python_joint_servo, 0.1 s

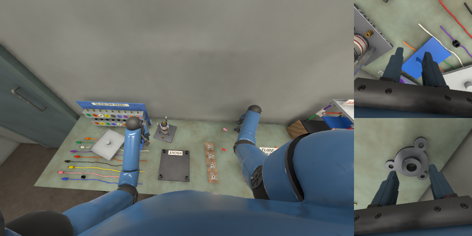R joints 42 33 58 -6 -81 31, 493 -624 61, 5 -18 -98, 96 29 0, 56. L joints -12 9 109 0 -112 28, 481 134 143, 9 -1 -100, -28 96 -4, 36. Torso joints 740. Base. Camera 103 -14 856, 58 -11 -81, -19 -98 0
right.servo_j([0.740, 0.568, 1.004, -0.102, -1.410, 0.547])
right.gripper.move(0.056)
left.servo_j([-0.202, 0.149, 1.906, -0.003, -1.963, 0.487])
left.gripper.move(0.036)
torso.move(0.740)
base.move(0.000, 0.000, 0.000)

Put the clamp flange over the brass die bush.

right.servo_j([0.749, 0.577, 0.977, -0.107, -1.382, 0.559])
